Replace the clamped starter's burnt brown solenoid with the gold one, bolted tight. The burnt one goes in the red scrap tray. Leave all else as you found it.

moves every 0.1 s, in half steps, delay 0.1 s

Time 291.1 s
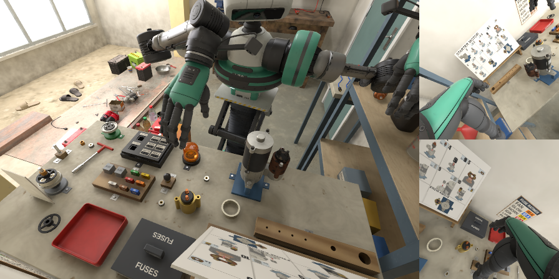C544 R494573335500600499455500411096t515488623i521606624m504606625r487607622l472604602e456558420 L613562354500600500546500589096t515512623i521394624m504394625r487393622l472396602e662578414

hold
B501496506
B504487520
B507475537
B510465552
B512459560
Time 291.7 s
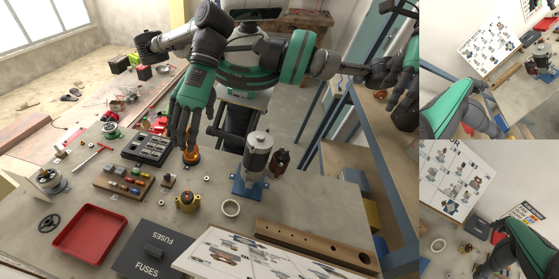C544 R499573332500600500464500407096t515488623i521606624m504606625r487607622l472604602e451558413 L615563363500600500536500593096t515512623i521394624m504394625r487393622l472396602e657578428

B513459561
L499500498 B511464554
B508473541
B505485523
hold
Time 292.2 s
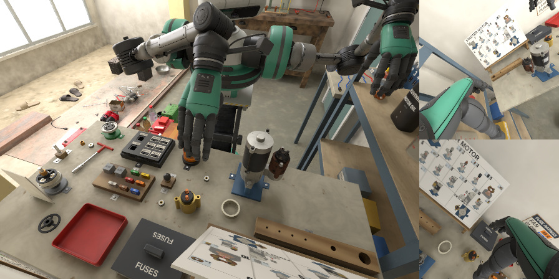C544 R503573328501600500481500402096t515488623i521606624m504606625r487607622l472604602e445558399 L613562378501600500520500598096t515512623i521394624m504394625r487393622l472396602e645578450

hold
hold
hold
hold
hold
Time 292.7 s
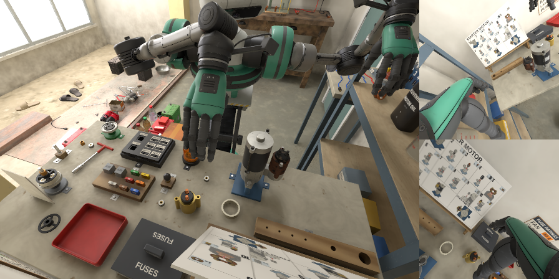C544 R504573328501600500481500402096t515488623i521606624m504606625r487607622l472604602e445558399 L614562378500600500520500598096t515512623i521394624m504394625r487393622l472396602e645578449

hold
hold
R501498502
R500488503e499482506 L500490503e502500489
R500474503e497456512 L500476503e500496480
